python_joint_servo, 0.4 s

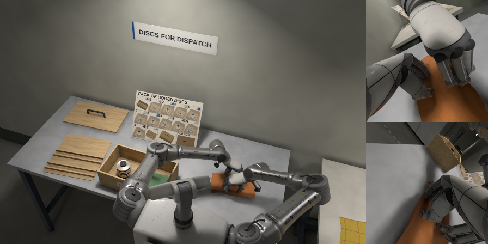R joints 80 55 -98 107 112 -30 -56, 579 -120 23, 12 3 -99, -20 98 0, 35, tips 14 25 134, 24 75 136, 6 77 135, -12 77 131. L joints 72 22 -76 75 93 -47 -18, 655 -105 19, -12 -3 -99, -19 98 0, 36, tips 14 -25 134, 25 -76 135, 6 -77 135, -11 -77 131. Torso joints 704. Base. Camera -551 -181 1539, 70 22 -68, 32 -95 2
right.servo_j([1.394, 0.966, -1.718, 1.876, 1.963, -0.523, -0.973])
right.gripper.move(0.035)
right.move_thumb(0.014, 0.025, 0.134)
right.move_index(0.024, 0.075, 0.136)
right.move_middle(0.006, 0.077, 0.135)
right.move_ring(-0.012, 0.077, 0.131)
left.servo_j([1.251, 0.386, -1.319, 1.317, 1.627, -0.818, -0.314])
left.gripper.move(0.036)
left.move_thumb(0.014, -0.025, 0.134)
left.move_index(0.025, -0.076, 0.135)
left.move_middle(0.006, -0.077, 0.135)
left.move_ring(-0.011, -0.077, 0.131)
torso.move(0.704)
base.move(0.000, 0.000, 0.000)

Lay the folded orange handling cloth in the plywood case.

right.servo_j([1.382, 0.957, -1.718, 1.862, 1.959, -0.521, -0.980])
right.gripper.move(0.036)
right.move_thumb(0.014, 0.024, 0.134)
right.move_index(0.024, 0.076, 0.136)
left.servo_j([1.243, 0.376, -1.319, 1.300, 1.627, -0.815, -0.328])
left.move_thumb(0.015, -0.025, 0.134)
